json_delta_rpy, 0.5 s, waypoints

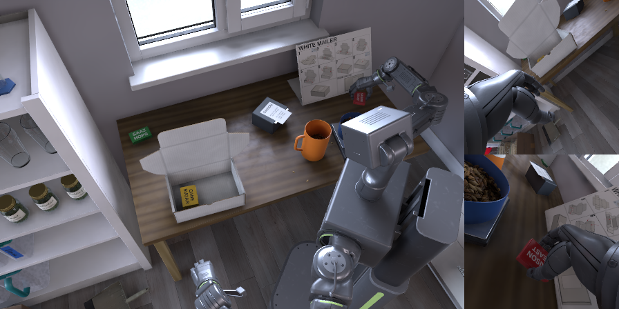R 161 -688 60, 0 0 -100, 97 26 0, 45, tips 13 8 105, 18 66 105, 3 65 105, -10 65 102, -23 60 92. L 374 319 166, 6 -6 -100, -70 70 -8, 44, tips 12 -11 105, 17 -67 105, 3 -68 105, -10 -68 102, -23 -70 91. Base. Camera 143 563 1261, 27 -50 -82, -90 -43 -3

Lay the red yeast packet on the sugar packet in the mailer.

{"right": {"position": {"x": 97.2, "y": 128.9, "z": 109.7}, "rotation": {"roll": 4.2, "pitch": 2.0, "yaw": 4.3}, "grip": 0.38, "thumb": {"thumb_x": -0.6, "thumb_y": 13.1, "thumb_z": -1.0}, "index": {"index_x": -0.1, "index_y": -7.2, "index_z": -0.9}, "middle": {"middle_x": 0.1, "middle_y": -5.3, "middle_z": -1.0}, "ring": {"ring_x": 0.0, "ring_y": -1.3, "ring_z": -0.2}, "little": {"little_x": 0.0, "little_y": -0.2, "little_z": 0.0}}, "left": {"position": {"x": -0.1, "y": 0.1, "z": 0.0}, "rotation": {"roll": -0.1, "pitch": 0.1, "yaw": 0.0}, "thumb": {"thumb_x": 0.0, "thumb_y": 0.1, "thumb_z": 0.0}, "index": {"index_x": -0.1, "index_y": 0.2, "index_z": -0.1}, "middle": {"middle_x": 0.1, "middle_y": -0.5, "middle_z": -0.1}, "ring": {"ring_x": 0.0, "ring_y": 0.4, "ring_z": 0.0}, "little": {"little_x": 0.1, "little_y": -0.2, "little_z": 0.0}}, "base": {"forward": 0.0, "left": 0.2, "turn_left": 0.0}}
